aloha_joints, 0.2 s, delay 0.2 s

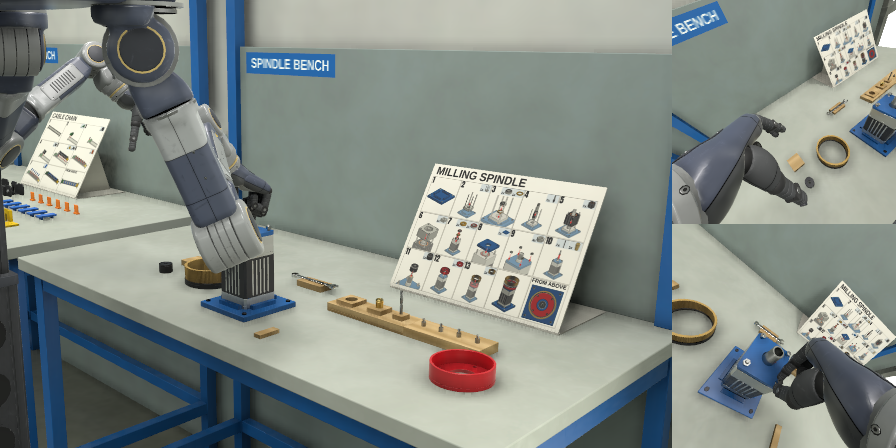R joints 30 24 -80 112 -7 -93 53, 414 -32 1027, 1 0 -100, 100 0 1, 0, tips 15 35 124, 16 55 126, 7 45 63, -10 43 56, -22 42 51. L joints 74 51 -51 92 75 -91 -9, 463 351 1150, -9 -33 -94, -97 26 0, 96, tips 15 8 124, 24 -102 126, 6 -102 125, -10 -40 66, -21 -40 59. Torso joints 751. Base. Camera -551 -1220 1382, 70 68 -22, 70 -71 1
[1.300, 0.896, -0.887, 1.607, 1.309, -1.590, -0.161, 0.99, 0.015, 0.008, 0.124, 0.024, -0.102, 0.126, 0.006, -0.102, 0.125, -0.010, -0.040, 0.066, -0.021, -0.040, 0.059, 0.518, 0.413, -1.400, 1.952, -0.116, -1.616, 0.930, 0.00, 0.015, 0.035, 0.124, 0.016, 0.055, 0.126, 0.007, 0.045, 0.063, -0.010, 0.043, 0.056, -0.022, 0.042, 0.051, 0.751, 0.000, 0.000, 0.000]

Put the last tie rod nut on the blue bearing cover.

[1.300, 0.896, -0.887, 1.608, 1.309, -1.590, -0.161, 0.99, 0.015, 0.008, 0.124, 0.024, -0.102, 0.125, 0.006, -0.103, 0.125, -0.010, -0.041, 0.066, -0.022, -0.040, 0.059, 0.518, 0.413, -1.400, 1.952, -0.116, -1.616, 0.930, 0.05, 0.015, 0.031, 0.125, 0.015, 0.059, 0.126, 0.007, 0.045, 0.063, -0.010, 0.042, 0.056, -0.022, 0.042, 0.051, 0.751, 0.000, 0.000, 0.000]
